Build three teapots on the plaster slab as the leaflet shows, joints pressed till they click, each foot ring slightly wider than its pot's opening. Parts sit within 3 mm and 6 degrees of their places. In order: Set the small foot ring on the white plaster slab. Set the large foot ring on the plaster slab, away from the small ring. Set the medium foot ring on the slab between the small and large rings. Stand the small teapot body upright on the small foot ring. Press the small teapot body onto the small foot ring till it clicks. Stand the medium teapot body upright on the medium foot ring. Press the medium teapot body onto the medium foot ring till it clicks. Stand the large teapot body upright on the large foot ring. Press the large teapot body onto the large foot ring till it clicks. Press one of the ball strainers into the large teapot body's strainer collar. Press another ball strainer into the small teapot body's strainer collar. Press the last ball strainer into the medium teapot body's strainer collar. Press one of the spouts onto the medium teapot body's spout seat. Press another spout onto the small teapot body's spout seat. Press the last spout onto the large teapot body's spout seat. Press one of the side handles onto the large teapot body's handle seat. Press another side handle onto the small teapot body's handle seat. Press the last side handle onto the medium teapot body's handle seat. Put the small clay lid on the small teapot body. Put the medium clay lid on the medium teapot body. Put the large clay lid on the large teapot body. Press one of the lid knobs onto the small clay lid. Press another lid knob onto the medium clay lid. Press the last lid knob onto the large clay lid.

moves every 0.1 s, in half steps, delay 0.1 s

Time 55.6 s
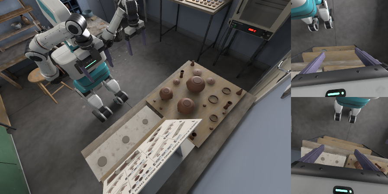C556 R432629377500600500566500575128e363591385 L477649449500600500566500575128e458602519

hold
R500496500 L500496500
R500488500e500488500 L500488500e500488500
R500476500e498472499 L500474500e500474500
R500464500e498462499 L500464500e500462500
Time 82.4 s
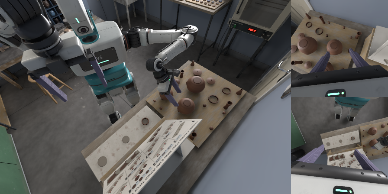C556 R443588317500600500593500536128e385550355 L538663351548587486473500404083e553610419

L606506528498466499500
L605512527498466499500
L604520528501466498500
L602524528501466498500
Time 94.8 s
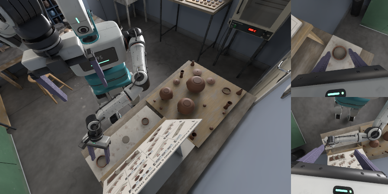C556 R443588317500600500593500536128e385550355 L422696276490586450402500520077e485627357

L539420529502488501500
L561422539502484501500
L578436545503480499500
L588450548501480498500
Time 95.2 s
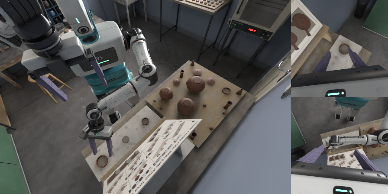C556 R443588317500600500593500536128e386550355 L432680283494586450401499511074e496617358

L591458551500480500500
L596464554502478501500
L599470553503478499500
L599474553503478499500e571476546
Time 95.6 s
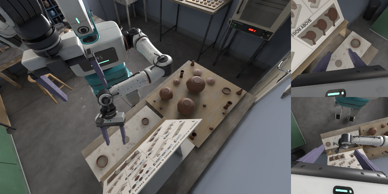C556 R443588317500600500593500536128e386550355 L449672293501586449400499497074e514611366

L599478553503478499500
L602482552503480499500
L602484552502480501500
L603486554500478500500
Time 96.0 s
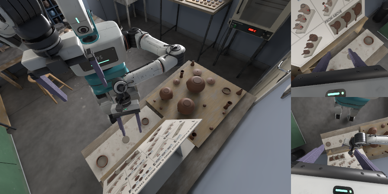C556 R443588317500600500593500536128e385550355 L473666306509586450402499480074e529607377

L603488554501478498500
L601490554503480499500
L600492551503480499500e546492577
L602494552501478498500
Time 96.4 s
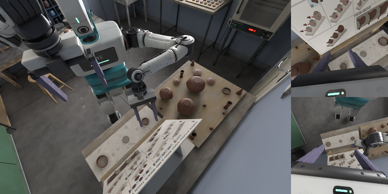C556 R443588317500600500593500536128e385550355 L495664318517586452406499465074e542607393

L601494554500478500500
L601496554502478501500
L602498552503480499500
L602500552501480498500
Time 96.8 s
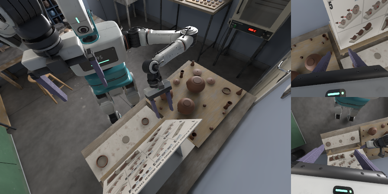C556 R443588317500600500593500536128e385550355 L518662329524587456413499451074e551608412

L602500552501480498500
L602502552500478500500
L602504552500478500500
L601504554501480498500
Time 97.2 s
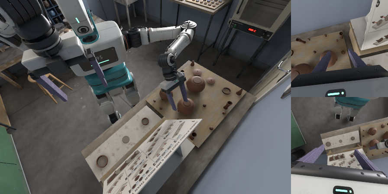C556 R443588317500600500593500536128e385550355 L540663341531586460422499438074e554611432

L599506553503480499500
L600508551502478501500
L600510551500478500500
L600512551501480498500
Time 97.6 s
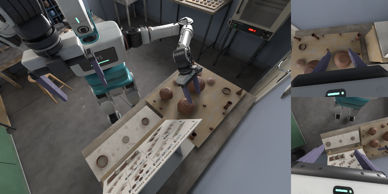C556 R443588317500600500593500536128e385550355 L562664353536587466432499426074e553614447

L602514552501480498500
L600516551500478500500
L599518553500478500500
L600520551499480497500
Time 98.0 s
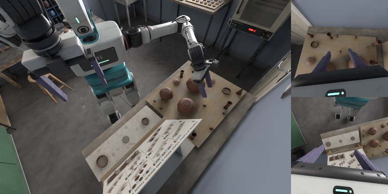C556 R443588317500600500593500536128e385550355 L584668364541587472445499417074e551615457

L598524550499480497500
L596528549501480498500
L596532549501480498500
L594540548500478500500
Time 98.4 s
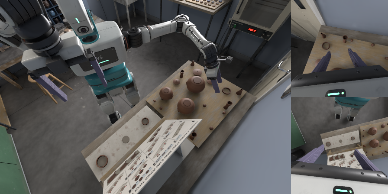C556 R443588317500600500593500536128e385550355 L605673375545587479458500409074e550616460

L590546544500478500500
L583558539501480498500
L573568532501480498500
L550564521501484498500
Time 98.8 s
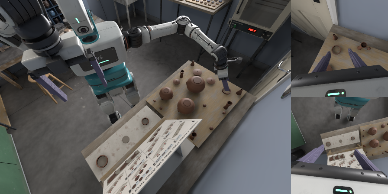C556 R443588317500600500593500536128e385550355 L624685385547587487473500404074e551616457

L526552510498488499500
L510530502498494499500
hold
hold
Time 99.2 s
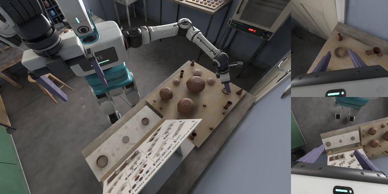C556 R443588317500600500593500536128e385550355 L630694387548587490480500402074e552618452

hold
L505516498
L510532498
L510538498
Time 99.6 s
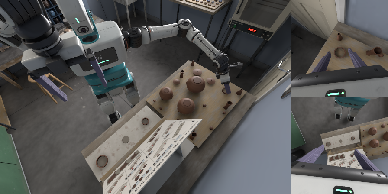C556 R443588317500600500593500536128e385550355 L631696387549587490480500402074e552618451

L508532497501500498500
L507522499
L505514498
L503512499
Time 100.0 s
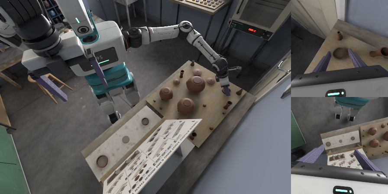C556 R443588317500600500593500536128e385550355 L632702387549586490480500402074e553620448

L500510500
hold
L499504502500500500460
L499504502502500501460
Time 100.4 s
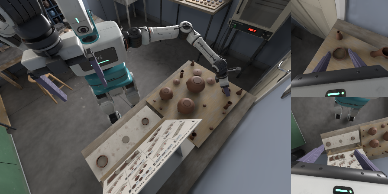C556 R443588317500600500593500536128e385550355 L633703387550586490480500402074e553620447

L499504502501500503460
hold
L500504500500500500460
L500504500500500500490
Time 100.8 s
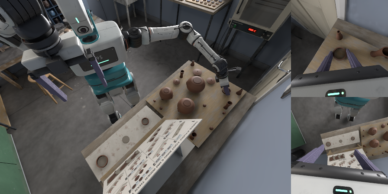C556 R443588317500600500593500536128e385550355 L632703387549587490480500402057e553620447

L500504500500500500490
L500504500500500500490
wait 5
L501496498
L499488497
L499478497
L498466499500502500500
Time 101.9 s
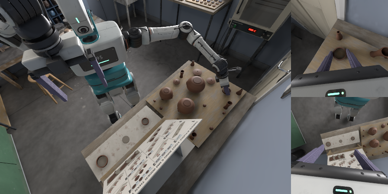C556 R443588317500600500593500536128e385550355 L632702386549587490480500402056e553620448

L492436494500508500500
L481410489500514500500
L466402482500520500500
L452408475500524500500
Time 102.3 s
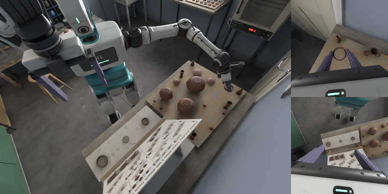C556 R443588317500600500593500536128e385550355 L631692386549586488476500403056e552618452

L437418469500524500500
L427428464499526502500
L419436460501526503500
L416444458501524503500
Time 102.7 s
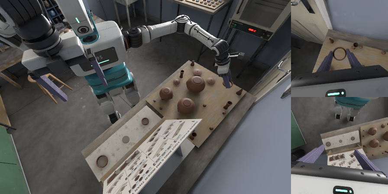C556 R443588317500600500593500536128e385550355 L617671379546586478457500410056e550616459

L410452456500524500500
L407458454500526500500
L404464455499526502500
L402468454499526502500
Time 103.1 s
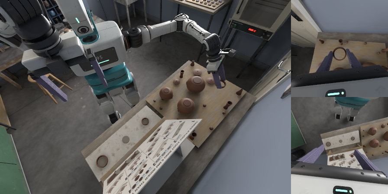C556 R443588317500600500593500536128e386550355 L598659369541586470441501419056e550615460

L403472453501526503500
L401476452501526503500
L400480453499524502500
L400482453500524500500
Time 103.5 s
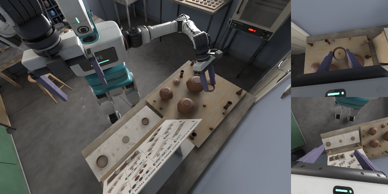C556 R443588317500600500593500536128e385550355 L579653361535587464428500431056e551615457

Re501500498 L398486453500526500500e510492460
L398490453499526502500
L399490455499526502500
L398496454502526501500
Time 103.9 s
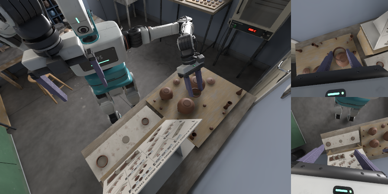C556 R443588317500600500593500536128e385550355 L555649349527586457415500447056e553613448

L398498453500524500500
L398500454499524502500
L398502454499526502500e498488433
L398506454499526502500e495490429
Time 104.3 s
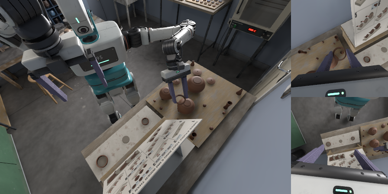C556 R443588317500600500593500536128e385550355 L532649339518587453407500464056e554612434

L398510454500526500500e490492422
L399514455500526500500e488494426
L399516455499524502500
L399520455499524502500
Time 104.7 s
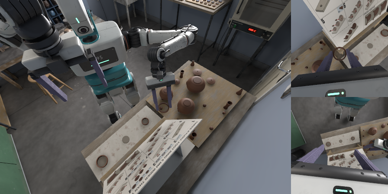C556 R443588317500600500593500536128e385550355 L510651329509587451401501483056e552610417

L401524456497526501500
L402530459499526502500
L404534460500526500500
L404540460500526500500
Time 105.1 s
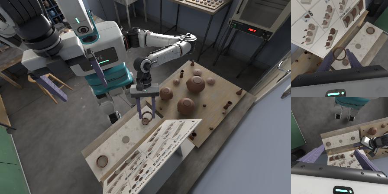C556 R443588317500600500593500536128e385550355 L488656319499587450400500502056e546611400

L408546461497524501500
L413556464497524501500e460522444
L421564465497526501500
L428574469499526502500
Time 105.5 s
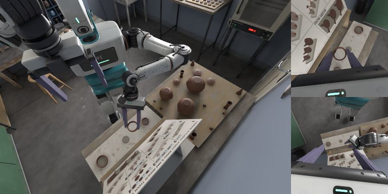C556 R443588317500600500593500536128e385550355 L470665312491587451402500518056e537615385

L440586477499524502500
L455592483500524500500
L476580491500520500500
L491558496497514501500
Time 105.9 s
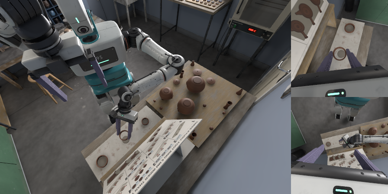C556 R443588317500600500593500536128e385550355 L454685305480587454408500539056e530625378

L497532501
L500510500500502500500
hold
hold
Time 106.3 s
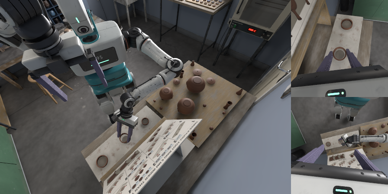C556 R443588317500600500593500536128e385550355 L453693305477586455411500545056e530629378

L500512500498500495500
L499524502495500491500
L499528502493500490500
L499522502494500493500
